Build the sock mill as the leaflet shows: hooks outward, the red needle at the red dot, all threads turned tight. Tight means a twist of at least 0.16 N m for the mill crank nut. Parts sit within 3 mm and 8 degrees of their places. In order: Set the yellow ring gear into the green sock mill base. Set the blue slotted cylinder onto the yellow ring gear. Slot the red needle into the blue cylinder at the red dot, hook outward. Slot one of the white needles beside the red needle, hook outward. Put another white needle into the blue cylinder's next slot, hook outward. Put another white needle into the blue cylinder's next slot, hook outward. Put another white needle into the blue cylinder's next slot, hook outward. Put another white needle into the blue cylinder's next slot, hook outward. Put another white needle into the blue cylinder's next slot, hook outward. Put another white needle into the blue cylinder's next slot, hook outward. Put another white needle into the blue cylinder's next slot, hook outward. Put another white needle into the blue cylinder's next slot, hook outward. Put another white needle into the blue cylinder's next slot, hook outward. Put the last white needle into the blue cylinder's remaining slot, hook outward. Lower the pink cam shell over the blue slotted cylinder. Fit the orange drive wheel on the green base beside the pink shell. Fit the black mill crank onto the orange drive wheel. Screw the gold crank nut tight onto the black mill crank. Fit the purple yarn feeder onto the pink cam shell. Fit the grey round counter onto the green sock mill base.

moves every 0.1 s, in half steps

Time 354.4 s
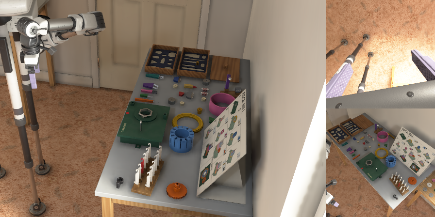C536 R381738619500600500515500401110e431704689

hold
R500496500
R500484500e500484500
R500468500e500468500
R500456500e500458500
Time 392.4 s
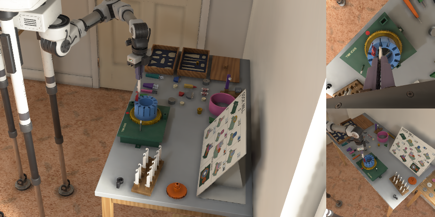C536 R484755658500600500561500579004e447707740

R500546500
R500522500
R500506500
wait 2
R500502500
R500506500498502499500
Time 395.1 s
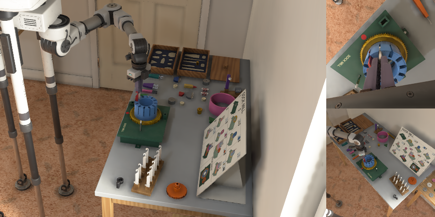C536 R484774659501600499562500579004e447717741

R500510500
hold
hold
R500500500500500500510
R500500500500500500506
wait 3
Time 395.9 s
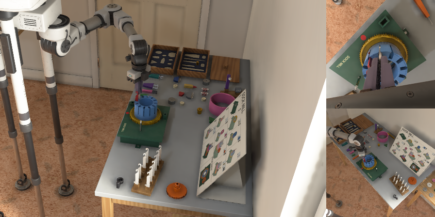C536 R484775659501600499562500579007e447717741

hold
R500498500
R500482500
R501460498
R508450478500496500500
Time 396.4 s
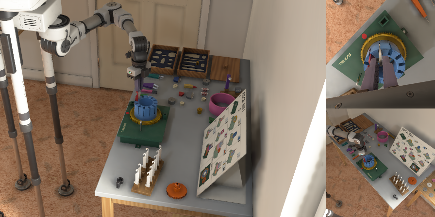C536 R485769658501600499561500579009e447715741

R517452446500492500503
R530478413502488501503e575486430
R538506388502484501500
R542524378500482500500
R541528375500480500500
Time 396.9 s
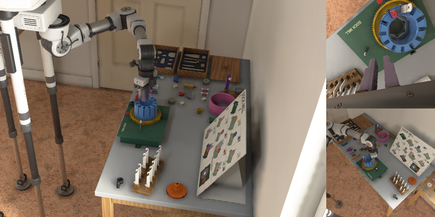C536 R494768632500600500550500587012e466711721

R541528375498480499500
R541528375498482499500
R543530376500482500500
R543530376500480500503
R542530380498482499500
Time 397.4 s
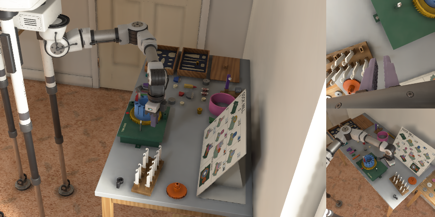C536 R505776598499600501534500594013e481714687

R539532386498484499500e515528387
R532532414498486499500
R520534449
R510524479498496499500
R502510494
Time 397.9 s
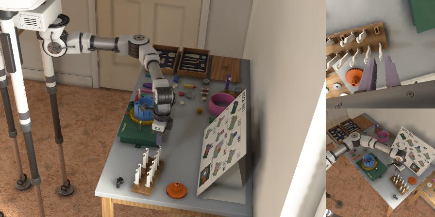C536 R511783582499600500526500597015e483719667

hold
hold
R502508501
R502518501
R500532500
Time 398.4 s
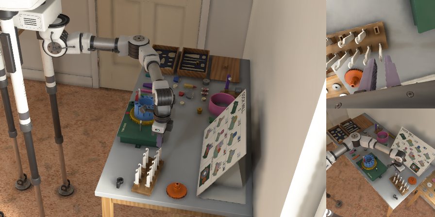C536 R511785582500600500526500597015e483720667

R500538500
R500536500
R500526500
R500512500
hold
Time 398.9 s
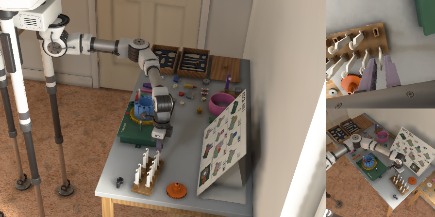C536 R511792582500600500526500597015e483724667

hold
R498500499500500500484
hold
hold
hold
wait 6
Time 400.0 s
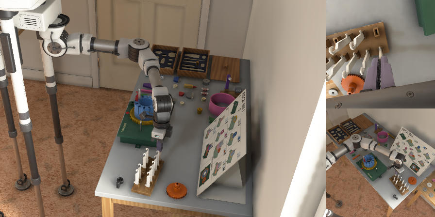C536 R511792582500600500526500597004e483724667

R500480500
R499458504
R495440525500506500500
R488432551500516500500
R479432580500526500500
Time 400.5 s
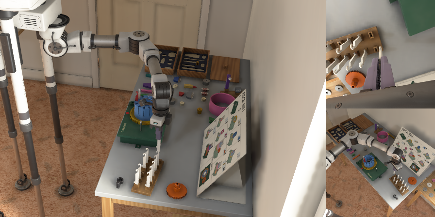C536 R509779589500600500534500594004e483718673

R474438601500534500500
R470442612502538501500
R471444614502538501500
R469444616502538501500
R469444616502538501500e454484606
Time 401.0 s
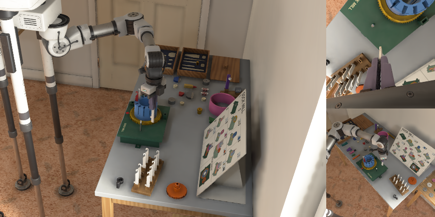C536 R501763619501600500564500577004e476709702

R469444616502538501500
R471446614502538501500
R471444614502538501500
R471446614500538500500e422476591
R472464613500536500500e414472585
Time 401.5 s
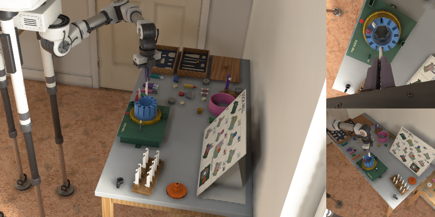C536 R492749650501600499586499551004e458705729

R473488603502534501500
R481530568500524503500
R494566532
R499568510502502501500
R500548500
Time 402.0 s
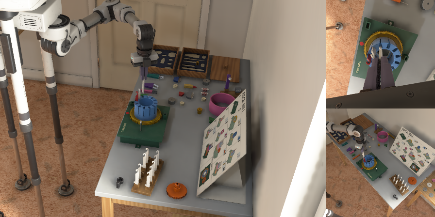C536 R489759662499600500592501538004e447710741

R498524499
R500508500
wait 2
R500500500
R500504500498502499500
R500508500
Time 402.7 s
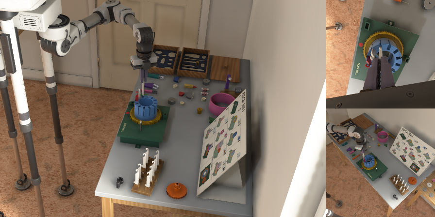C536 R489762662500600500593500538004e446712741

R500510500
R502512501
R500512500
R500512500
R500512500
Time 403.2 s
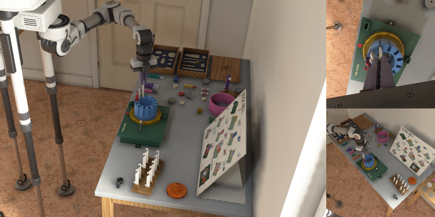C536 R489765662500600499593500537004e446713741

R500512500
R500510500
R500510500
R500512500
R500512500
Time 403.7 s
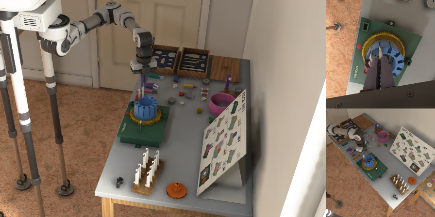C536 R489767662500600499593500537004e446715741

R500512500
R500512500
R500512500
R500510500
R500510500
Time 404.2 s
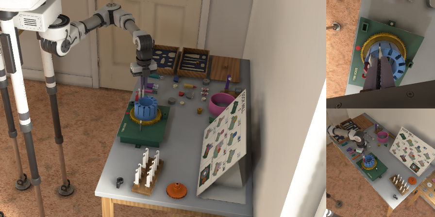C536 R489771662500600499593500537004e446716741

R500512500
R500512500
R500512500
R500512500
R500510500
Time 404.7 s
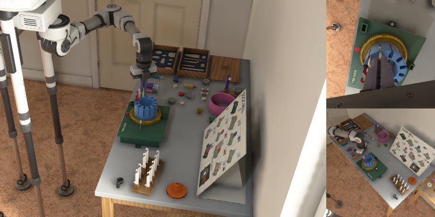C536 R489774662500600499593500537004e446718742

R500506500
hold
hold
R500500500500500500510
R500500500500500500506
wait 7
